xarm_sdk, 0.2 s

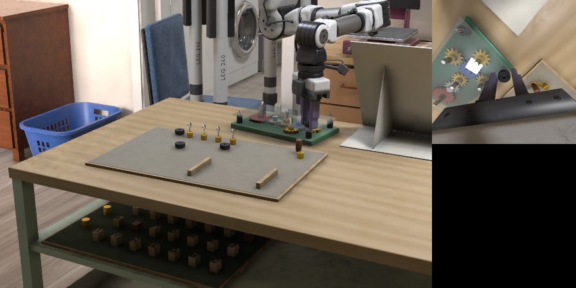R 771 -160 61, 0 1 -100, 100 5 0, 31. Base. Camera 2339 -992 604, -89 33 -32, 35 94 -1
arm.set_servo_cartesian([771.5, -160.2, 60.9, 179.8, -0.3, 93.0])
arm.set_gripper_position(241)
base.move(0.0, 0.0, 0.0)

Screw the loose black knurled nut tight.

arm.set_servo_cartesian([771.7, -160.2, 60.9, 179.9, -0.3, 88.1])
arm.set_gripper_position(2)
base.move(-0.1, -0.1, 0.0)
